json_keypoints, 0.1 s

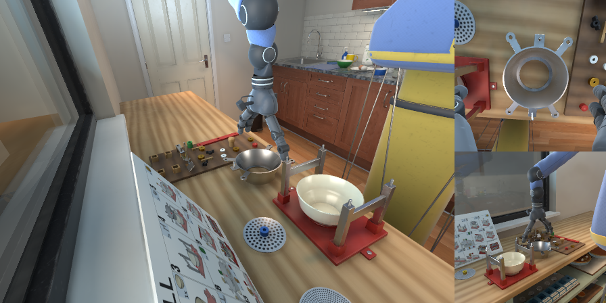R 621 -210 129, 0 0 -100, -11 -99 0, 152, tips 0 -112 163, 15 111 164, -15 111 164. Base. Camera 1030 261 455, -44 -75 -49, -84 54 -6
{"arm": {"points": [620.9, -210.4, 249.2, 630.2, -124.8, 129.2, 611.6, -296.0, 129.2], "thumb": [0.0, -112.0, 163.1], "index": [15.2, 110.6, 164.5], "middle": [-15.2, 110.5, 164.4]}, "base": [0.0, 0.0, 0.000]}

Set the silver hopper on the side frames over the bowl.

{"arm": {"points": [622.6, -213.6, 242.9, 631.9, -127.9, 122.9, 613.3, -299.2, 122.8], "thumb": [0.0, -111.9, 163.1], "index": [15.2, 110.7, 164.4], "middle": [-15.2, 110.6, 164.3]}}
